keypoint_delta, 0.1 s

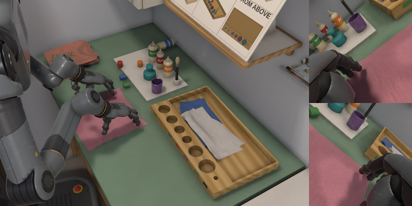R -138 956 888, 1 100 2, 84 -2 55, 96, tips 17 -13 122, 29 107 123, 6 107 125, -18 107 121. L -232 959 1045, 1 100 2, -85 2 -53, 96, tips 17 13 122, 29 -106 123, 6 -107 125, -18 -107 121. Camera 991, -1 69 72, 100 1 0

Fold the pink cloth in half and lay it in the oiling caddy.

R501501500500500501501501500t500499500i500500500m500500500r500500500 L499500500t500500500i500500500m500500500r500501501
